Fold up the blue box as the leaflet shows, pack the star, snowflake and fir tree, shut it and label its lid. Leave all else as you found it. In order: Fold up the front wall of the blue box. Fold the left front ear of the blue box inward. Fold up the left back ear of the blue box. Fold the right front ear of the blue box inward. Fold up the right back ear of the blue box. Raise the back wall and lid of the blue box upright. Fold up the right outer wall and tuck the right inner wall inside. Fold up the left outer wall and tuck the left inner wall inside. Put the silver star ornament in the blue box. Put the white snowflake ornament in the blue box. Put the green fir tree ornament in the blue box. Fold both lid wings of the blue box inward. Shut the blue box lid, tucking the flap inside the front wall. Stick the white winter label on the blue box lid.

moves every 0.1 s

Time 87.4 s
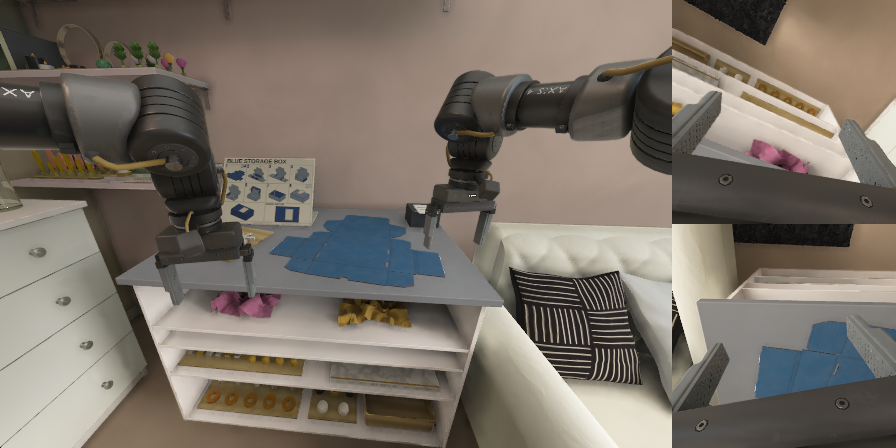C522 R563561366500600500401500484110e581499305 L446570334500600500401500484110e408500284 E491522

R500502499 L500501499
R500501499 L500500499
R500499499e494492498 L500498500e504492496
R500494499e495488497 L500494500e504487497
R500490499e495483498 L500490499e503483497
R500486498e494480498 L500486499e503479497
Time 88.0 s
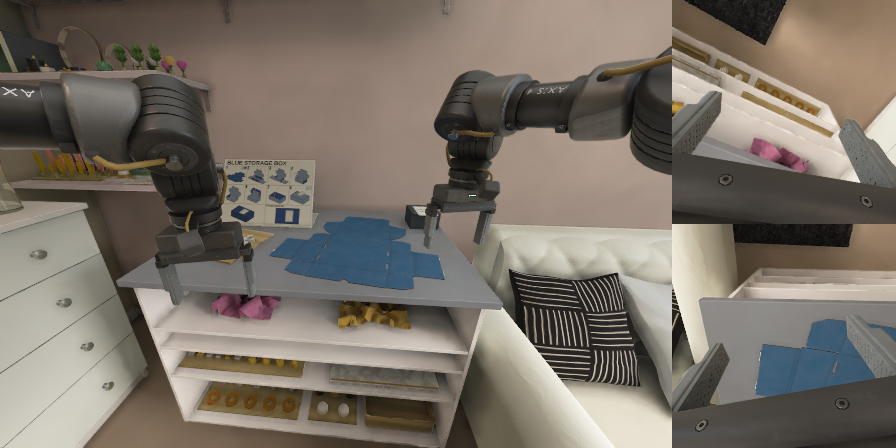C522 R563561366500600500401500484110e581499305 L446570334500600500401500484110e408500284 E491522

R500482499e494476498 L500481499e503475496
R500478499e494473497 L500477500e504472496
R501475499e492471497 L500474499e505470495
R501472498e489470496 L500472499e507469494
R500475499e490471497 L500474500e506470495
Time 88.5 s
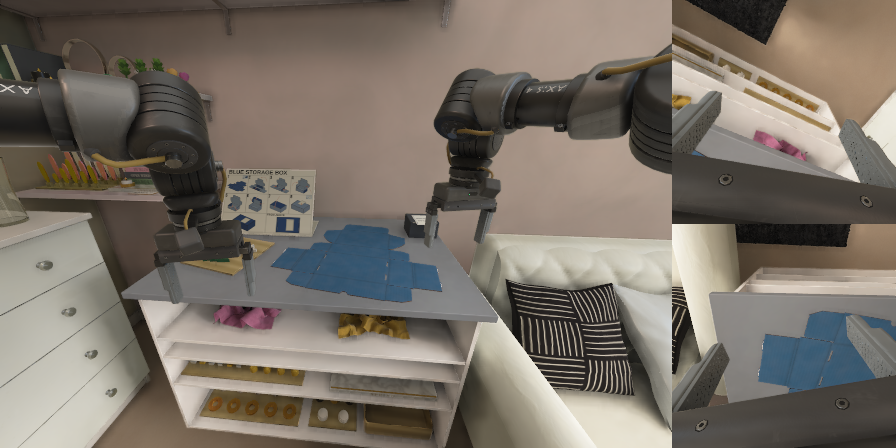C522 R563560366500600500401500484110e580499305 L446569334500600500401500484110e408500283 E491522

R499476499e491472497 L500476500e505471496
R500480499e493473498 L500478500e504472497
R500479499e494473498 L500478500e504472496
R500479498e494473498 L501478499e504472496
R500479498e494473498 L501479499e504472496
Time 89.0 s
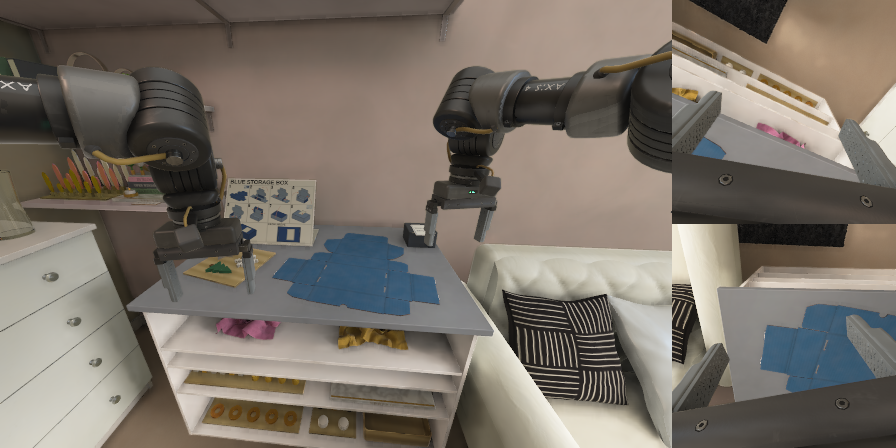C522 R563559366500600500401500484110e579499305 L446569334500600500401500484110e408500283 E491522

R500479499e493473497 L500478499e504472496
R500480499e494473498 L499479500e504472497
R500479499e494473498 L500478500e504472496
R500479499e494473498 L500479500e504472497
R500478499e493472497 L500477499e504471496
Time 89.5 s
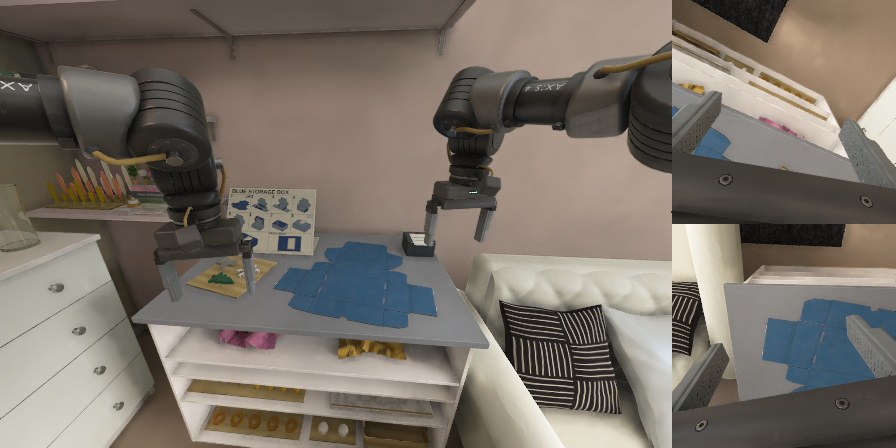C522 R563559366500600500401500484110e579499305 L446569334500600500401500484110e408500283 E491522

R500479499e494472497 L500478499e504472496
R500478498e493472497 L500477499e504472496
R501478499e494473498 L500478500e504472497
R501478499e493472498 L500477500e504471496
R500480499e495473498 L500479500e504472497
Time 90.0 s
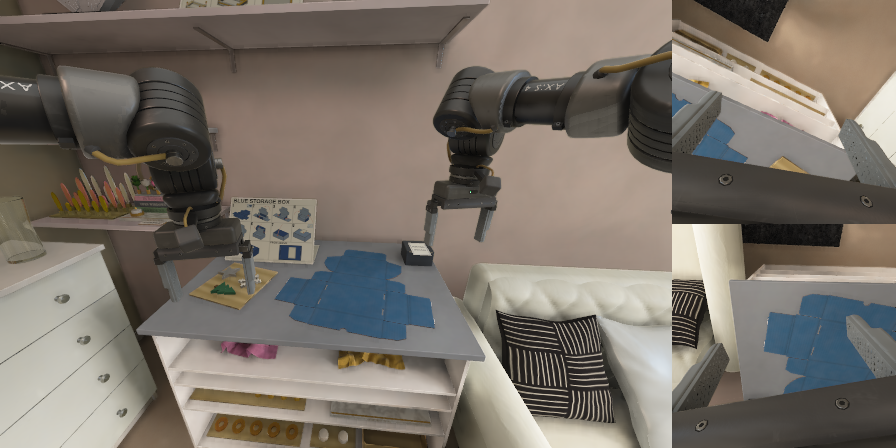C522 R563559366500600500401500484110e579499305 L446569334500600500401500484110e408500283 E491522

R500479498e494472497 L501477499e504471496
R500478498e493472497 L500477499e504471496
R500477499e492472497 L500476499e505471496
R500479499e494473498 L500479500e504472497
R500479499e494473498 L500479500e504472497
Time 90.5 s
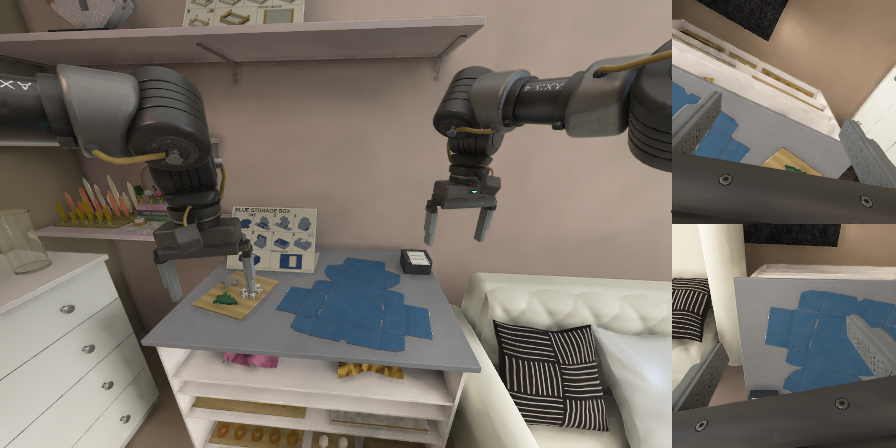C522 R563559366500600500401500484110e579499305 L446569334500600500401500484110e408500283 E491522

R500480499e495473498 L500479500e504472497
R500478499e494472498 L500477499e504471496
R500477498e493472497 L500476499e504471496
R500478498e493473497 L500478499e504472496
R500479498e493473497 L500479499e504472496
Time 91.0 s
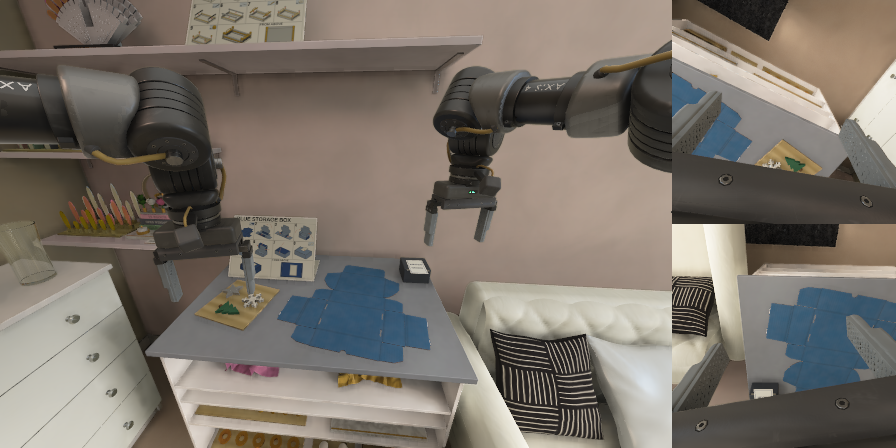C522 R563559366500600500401500484110e579499305 L446569334500600500401500484110e408500283 E491522

R500480499e494474498 L500480500e504473496
R501480499e494473498 L500479500e504472497
R501482499e496474498 L501480500e503473498
R500485499e499475499 L501484499e501475499
R500489499e498480499 L500488499e502480498
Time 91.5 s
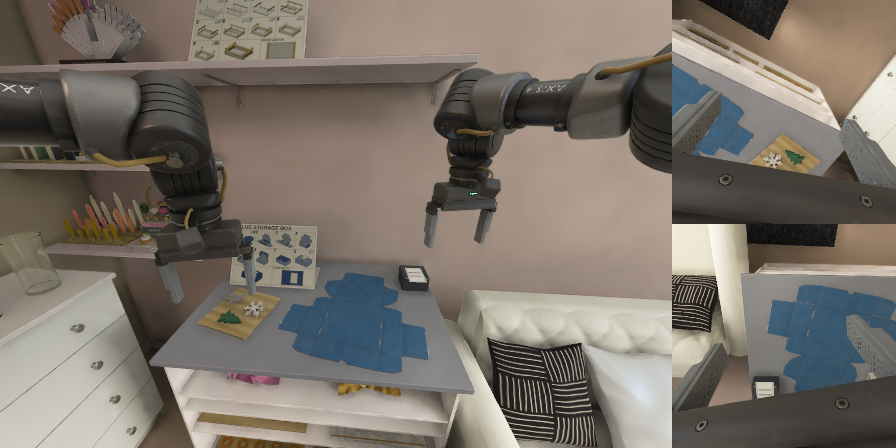C522 R563560366500600500401500484110e580498305 L446569334500600500401500484110e408499284 E491522

R500494499e496486498 L499493499e503486497
hold
R500500499 L500500500
hold
hold
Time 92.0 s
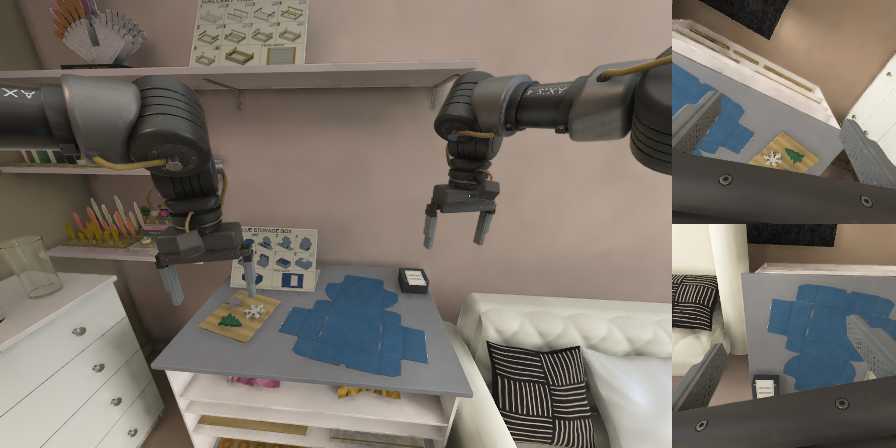C522 R563561366500600500401500484110e581499305 L446571334500600500401500484110e408500284 E491522

hold
B502500499
B509500495
B520500488
B533499481
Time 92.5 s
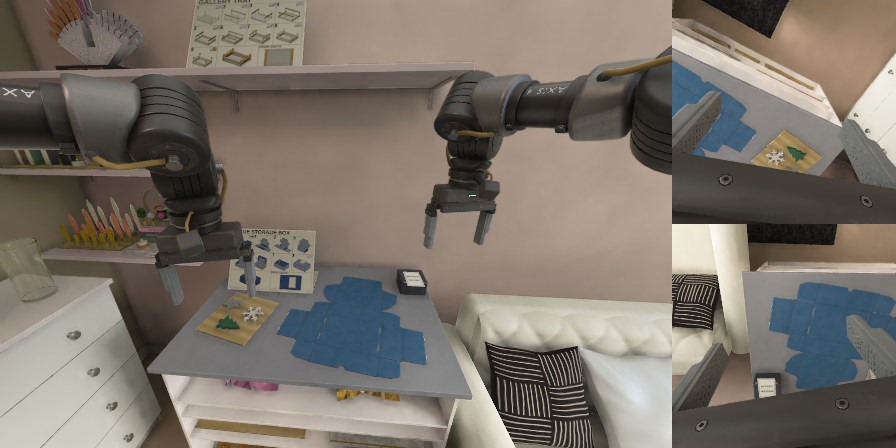C522 R563560366500600501401500484110e581499307 L446570335500600501401500484110e408501286 E491522

B544499474
R502506505 B552499470
L502503504 B559498467
B562498463
B564498463
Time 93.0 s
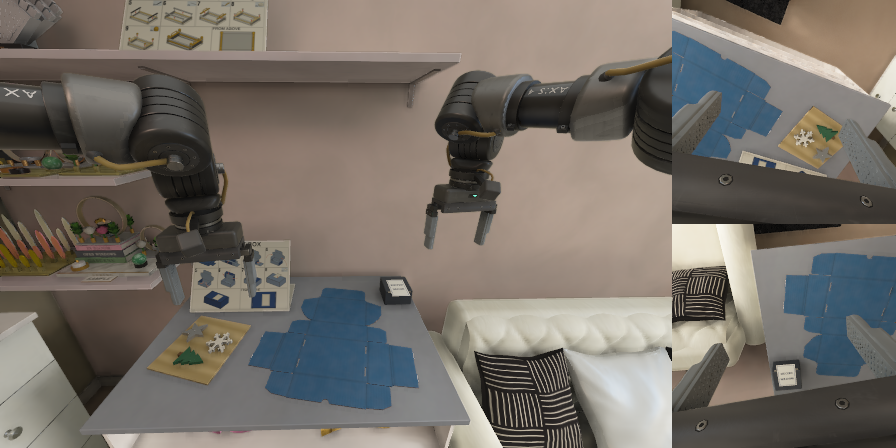C522 R563561366500600500401500484110e583499307 L447571334501600500401501484110e409500288 E491522

B562498464
B559498465
B552498470
B543499477
R499500496 B533499483
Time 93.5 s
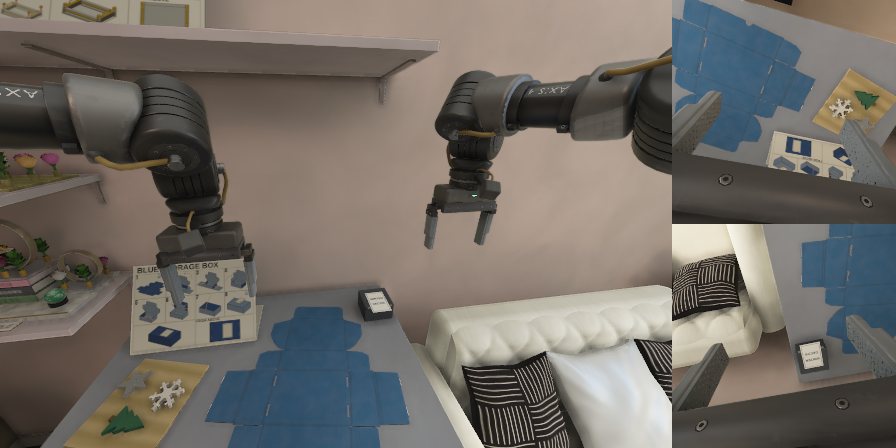C522 R563562366500600500401500484110e581499304 L447571334500600500401500484110e408500283 E491522

R498499495 L498499494 B521499488
hold
hold
hold
hold
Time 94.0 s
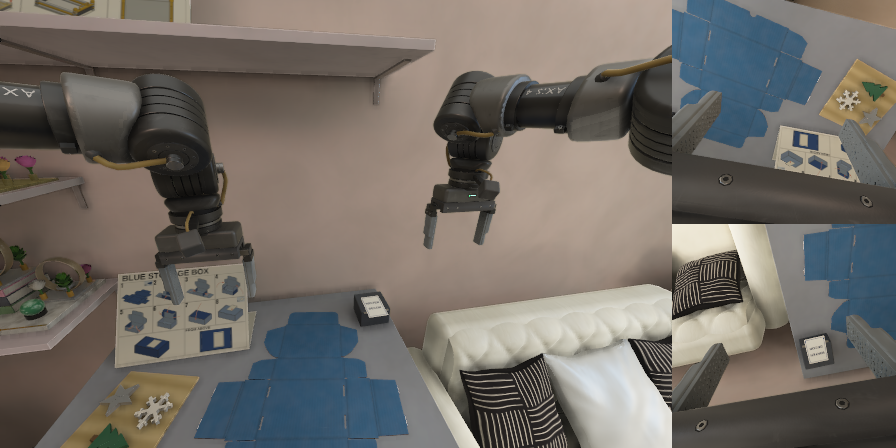C522 R563561366500600500401500484110e580499306 L446570334500600500401500484110e408500284 E491522

hold
R500504502
hold
hold
hold
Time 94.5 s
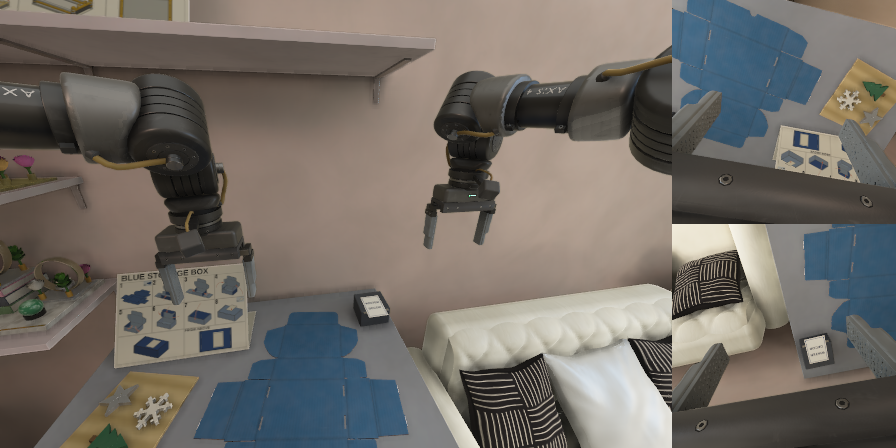C522 R563561366500600500401500484110e581499305 L446570334500600500401500484110e408500283 E491522

hold
hold
B500500500 E501502
E512518
E530546
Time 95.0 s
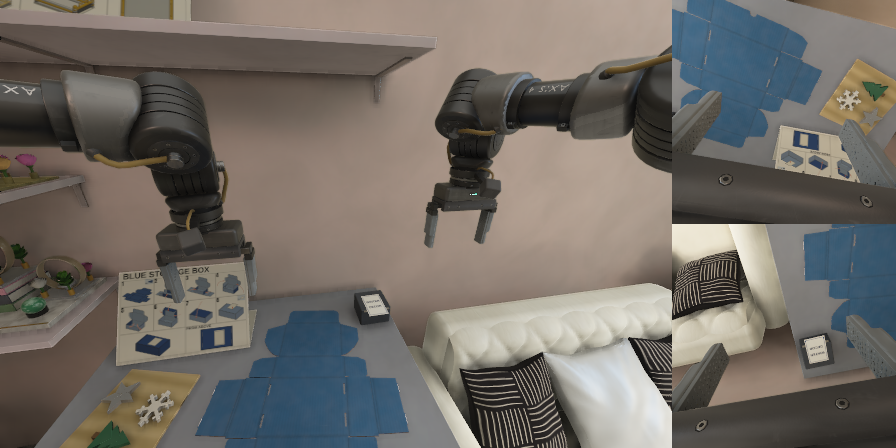C523 R564561366500600500401500485110e581499304 L447570335500600500401500485110e408500284 E491523

R500501498 E548574
E556586
E550575
E532548
hold
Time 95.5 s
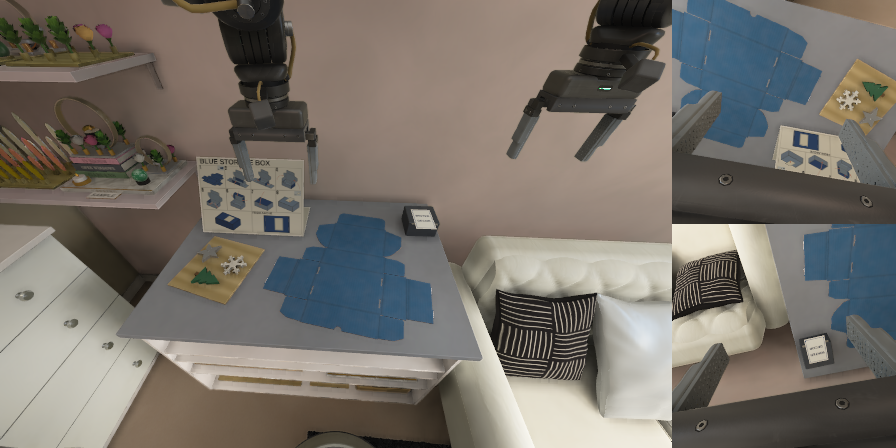C543 R594553349500600500400500508110e597491286 L473562345500600500400500508110e424492305 E504543

hold
hold
hold
hold
hold
R491515502501495500460e500497497 L502516495500508500490e499498498
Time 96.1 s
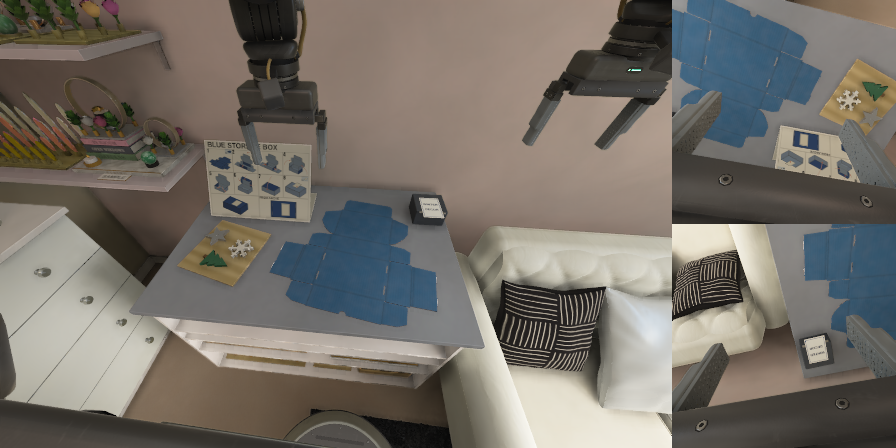C546 R598552347500600500401500511110e598490283 L477561346500600500401500511110e426491308 E506545

R482529504502489501460e506502498 L505533489500517500500e495504503
R472545507502483502460e512510504 L507552483500526500500e493513511
R465553510502480502462e514519512 L509561481500531500500e495519516
R461559512503478502500e511523517 L510568480500535500500e500522519
R460562512503477502500e508527521 L510571479500536500500e505525520
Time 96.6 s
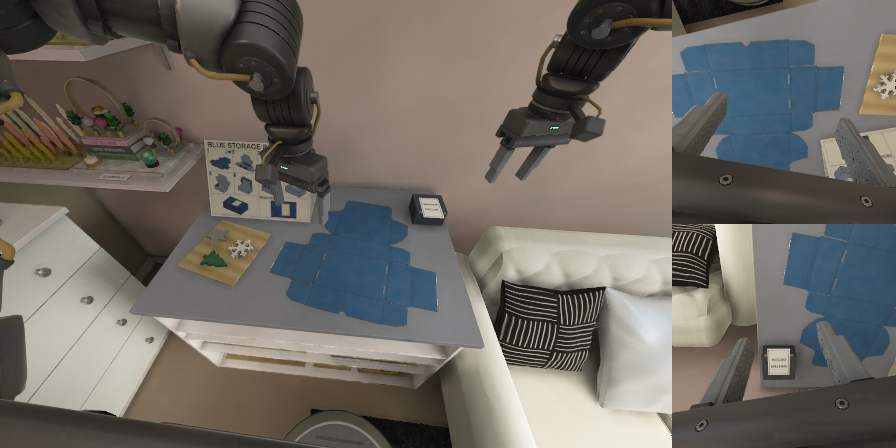C546 R582575351497600503402498480060e605498288 L481588338500600500417500556100e424500315 E506545

R461560512504476503500e504530524 L510569478500536500500e510526519
R460560511504476503500e501535527 L510569477500536500500e515529520
R461559511504477503500 L510568478500536500500e519531519
R461560511503477502500 L510569478500536500500e521534519
R460560511503476502500 L510570478500536499500e524537517
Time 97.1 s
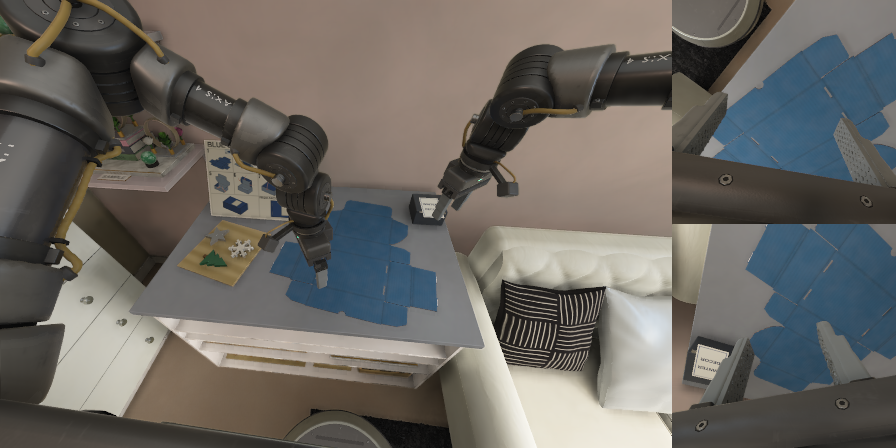C546 R565600356492599506415496447060e604515301 L485617328499600500459500591100e433517327 E506545

R459560511503476502500 L510569478500536499500e526539515
R460559511504477503500 L509568479500535500500e527542513
R461559511504477503500 L510566479500534500500e528542510
R462559511504477503500 L508555482500528500500
R461560511504476502500e473543520 L506541486500522500500e513528504
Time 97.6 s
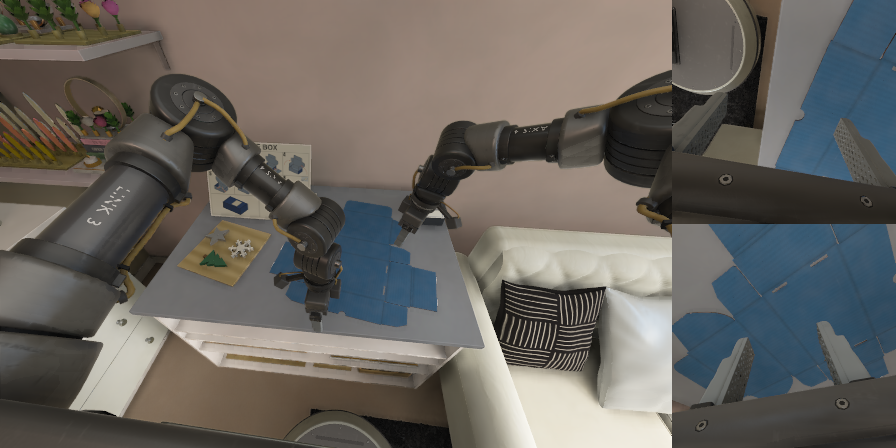C546 R544632361485599506445497416060e592533314 L490651317500600500518500598100e447540333 E506545

R460559511504476502500 L503523493500512500500e504515502
R462557511503478502500 Le498503501
R469546510503482502500e472536509
R477536507503486501500e482529506
R489519504
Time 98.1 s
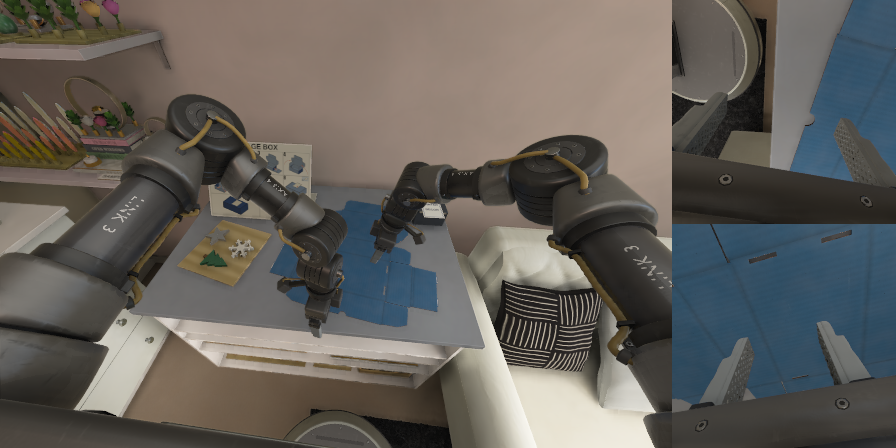C546 R529654365480598505474500403060e578555320 L490655316500600500525500597100e449547334 E506545

R497508502501497500500
R500501501
hold
hold
R500501500
hold
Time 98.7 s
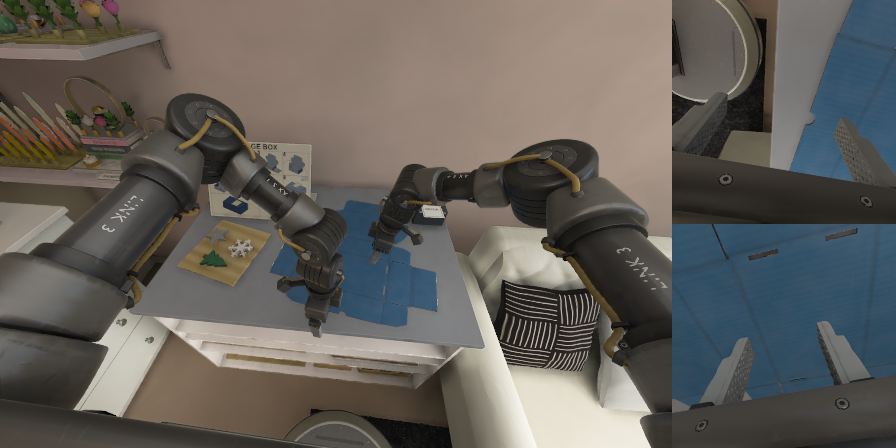C546 R528655366480598505475500403060e577557320 L490654316500600500525500597100e448546334 E506545

R501502500 L500502500
hold
L500502500
hold
hold
R495515502 L502505506501501500500
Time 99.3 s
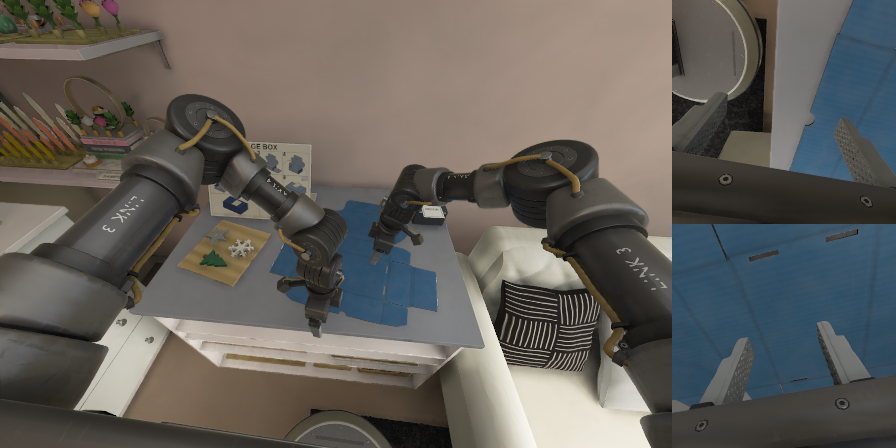C546 R528655366480598505475500403060e577557320 L490655316500600500525500597100e448547334 E506545

R490530503 L504510512502501499500
R486540504 L506515519502500499500e494509502
R488538505 L507518524502500499500e494515502
R492529503 L508520526502500499500
R496520501500500501500e495513500 L509521527503500499500
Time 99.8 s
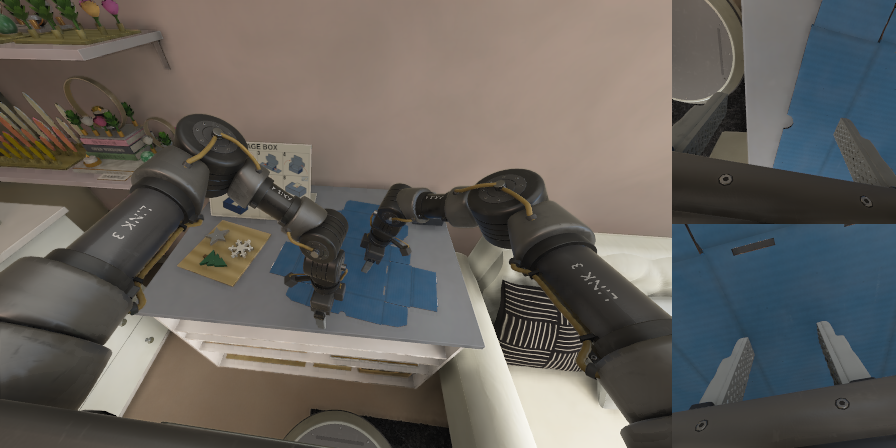C546 R524670367480598505475500403060e568570320 L493661325501600502525497597100e447555334 E506545

R499513500e501508499 L509520526503500499500e500513500
R500512500 L508519524503500499500e498516500
R500512501 L506515519503500499500e498513500
R499512501 L504511515
R499513500 L502508508
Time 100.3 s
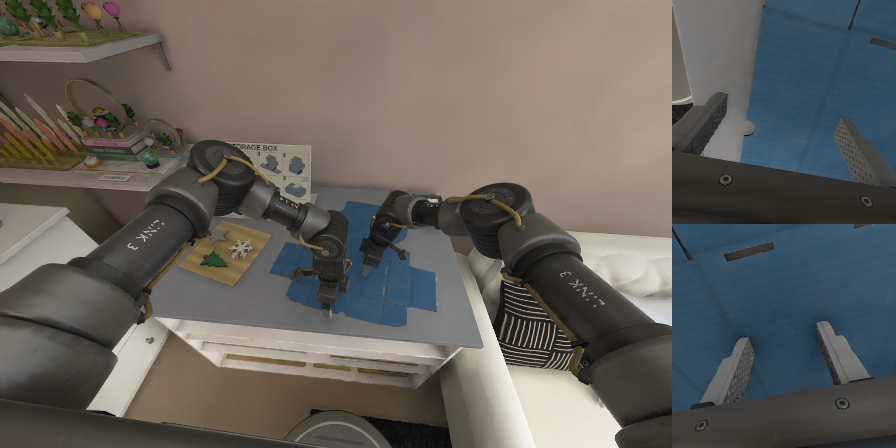C545 R523674368479598505475500403059e567575321 L496669336502600507525493596100e448564335 E506545

hold
hold
hold
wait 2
L501502503
L501502504
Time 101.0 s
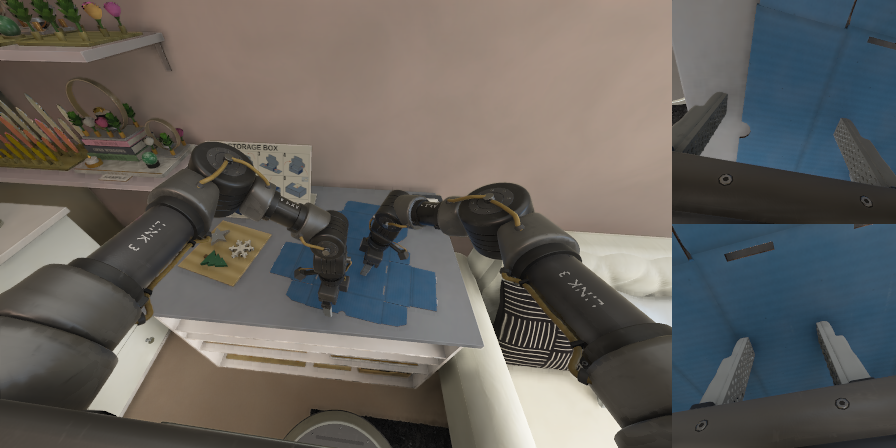C545 R523674368480598505475500403059e566575321 L496670337502600507525492596100e448565335 E506545

L501503504
hold
hold
hold
L500507503
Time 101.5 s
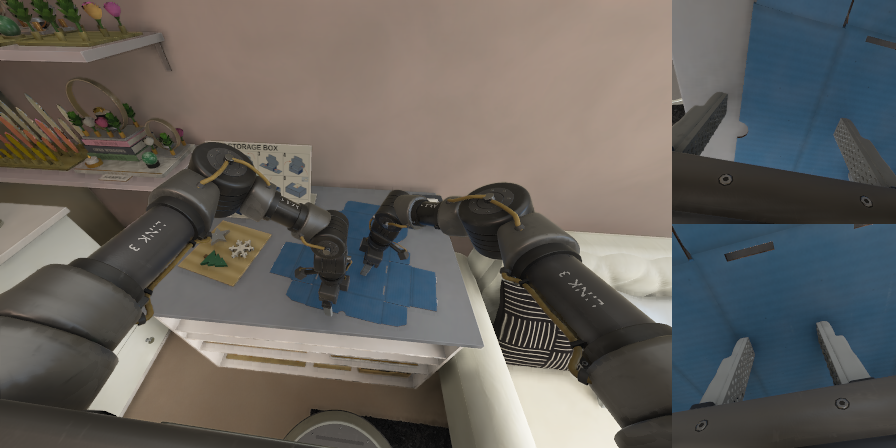C545 R523674368480598505475500403059e566575321 L497670337502600507525492596100e448565335 E506545

L499511504499500501500
L499515504
L500513504e498505500
L501510506e495506500
L502506509e495503500
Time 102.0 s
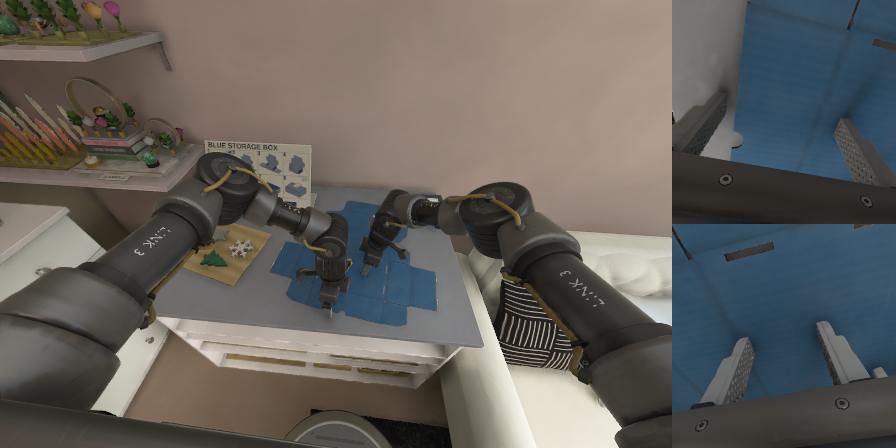C545 R523674369480598505475500403059e566575321 L496674338501600506526494596101e448569335 E506545

L502505512
L503504513
L502504511
L502503508
L502499508
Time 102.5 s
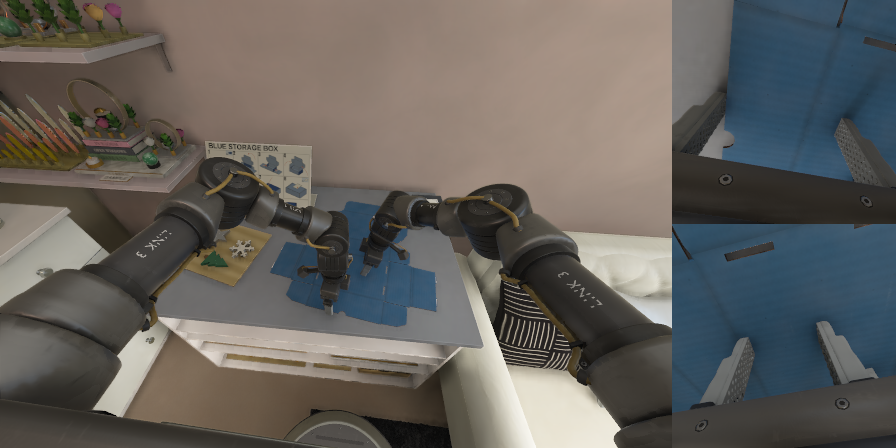C545 R523674369480598505475500403059e566575321 L497675341501600505526495597102e448571335 E506545

L502494509
R499513500 L503487510
L503483512
L504481514
L505480516
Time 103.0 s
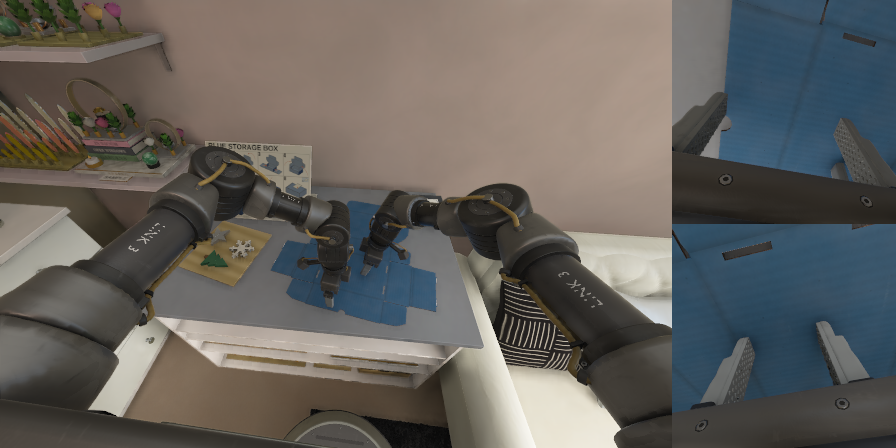C545 R523674369480598505475500403059e566575321 L498667344501600506526494596100e447566335 E506545

L505482514
L503486512
L499492500503500499500
L495498487505500498500e489486502
L493504480507500498500
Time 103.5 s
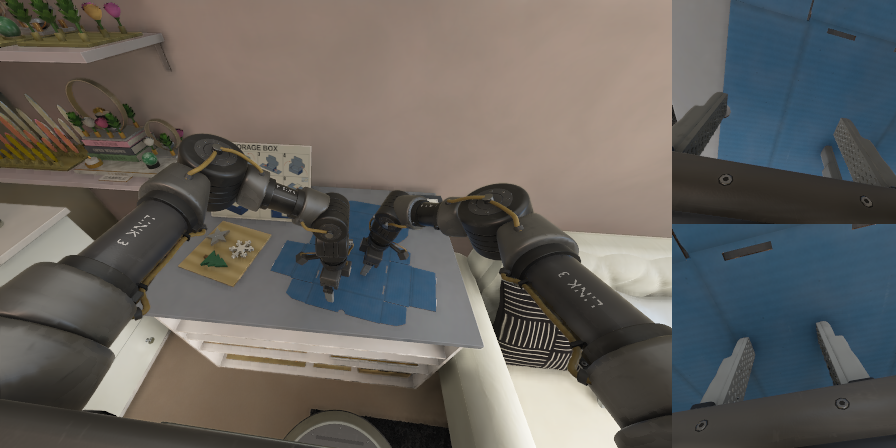C545 R523674369480598505475500403059e566575321 L497662343503599511525488596100e445561336 E506545

L493509482508500498500
L495517488511500497500
L497522493513500497500
L498521497512500497500
L499516499510500497500
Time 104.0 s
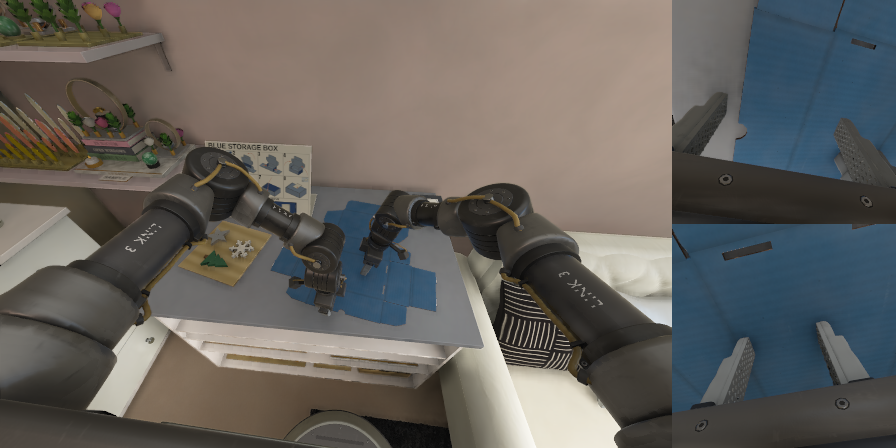C545 R523674369480598505475500403059e566575321 L495669338507595530524469592100e444567335 E506545

L500509507
L501502514502500499500
L500492518500500497500
L499483517498500494500
L500480518496500492500e470474504
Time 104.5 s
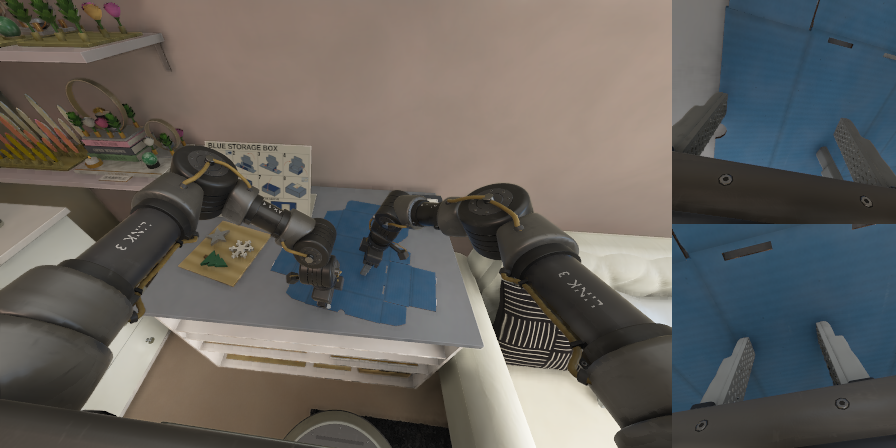C545 R523674369479598505475500403059e566575321 L495665343513594532522466591100e439566336 E506545

L503480522494500491500
L506485527492501491500
L507489531491501491500
L508495532490502492500
L508500533490502493500
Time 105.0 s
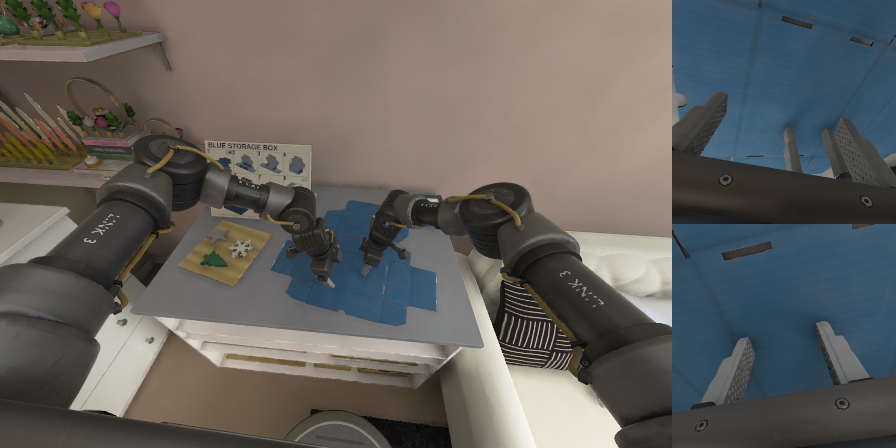C545 R523674369480598505475500403059e566575321 L497658354526595520519474595100e428562336 E506545

L508506533491502495500
L508511531492502497500
L508515527493501499500
L507517523495501500500
L505513515
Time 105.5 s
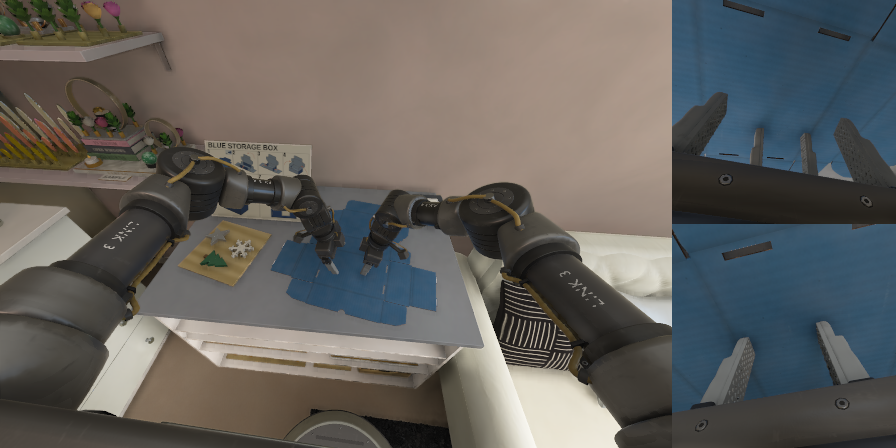C545 R523674369480598505475500403059e566575321 L501662368530595507521486597100e434567336 E506545

L501506505500500501500e505492501
L495496493501499502500
L490489481502500504500
L484482469503500506500
L479479463504500508460
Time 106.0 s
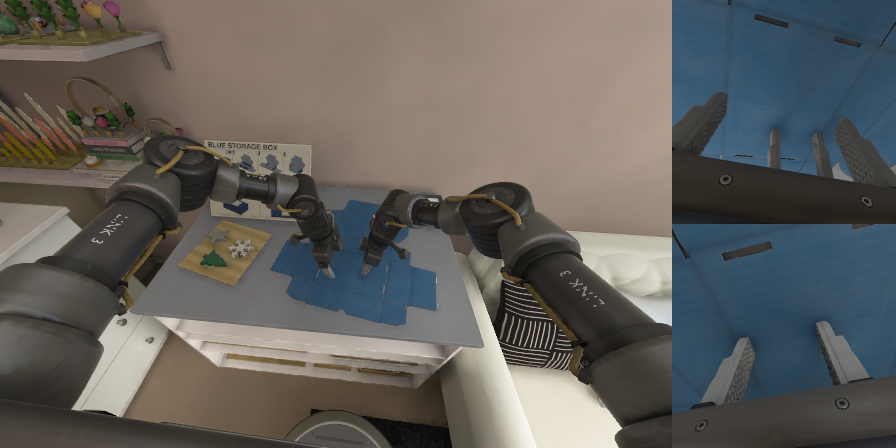C545 R523674369480598505475500403059e566574321 L497657360525596510522484596100e431562336 E506545

L470481462503499510500e483464499
L463485463502500511500
L458489466501500512500
L456492467500500512500
L453498470500500510500
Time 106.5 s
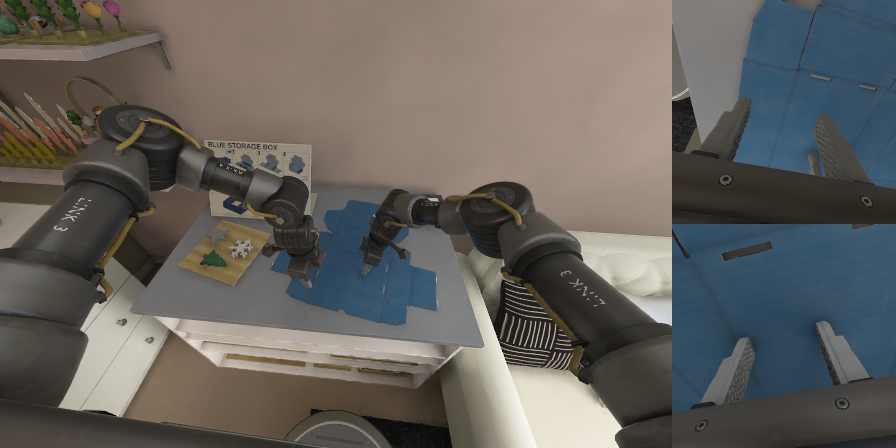C545 R523673369479598505475500403059e566574321 L479649342507599514524485596060e424550336 E506545

L452504474
L459508481499500503500e470491494
L468509487
L482507494
hold
